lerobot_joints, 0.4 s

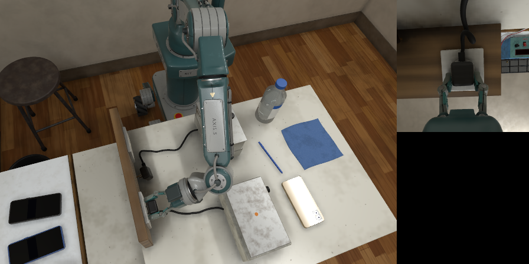R joints 11 55 70 -73 67 119, 641 -296 102, 0 -90 -44, 100 0 0, 35. Base. Camera 820 -277 838, -43 21 -88, 32 94 7
{"j1.pos": 11.1, "j2.pos": 54.8, "j3.pos": 70.4, "j4.pos": -73.0, "j5.pos": 66.7, "j6.pos": 119.2, "grip.pos": 50, "forward.pos": 0.0, "left.pos": 0.0, "turn_left.pos": 0.0}

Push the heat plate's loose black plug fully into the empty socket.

{"j1.pos": 10.6, "j2.pos": 54.8, "j3.pos": 71.0, "j4.pos": -73.6, "j5.pos": 67.1, "j6.pos": 120.3, "grip.pos": 72, "forward.pos": 0.2, "left.pos": -1.2, "turn_left.pos": -0.1}
